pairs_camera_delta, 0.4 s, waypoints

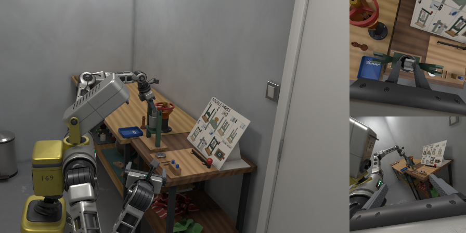R -98 183 1331, 0 -28 96, 98 21 6, 110. L -122 -42 2144, 31 82 49, 42 34 -84, 34. Base. Camera 1746, 7 -94 -34

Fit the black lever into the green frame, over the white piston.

R: position x=+0 y=+0 z=-1 rotation rx=+0.0 ry=+0.0 rz=+0.0 | L: position x=-30 y=+12 z=-46 rotation rx=+4.3 ry=+6.8 rz=-10.0 grip=+16 | base forward=+0 left=+0 turn_left=+0.0
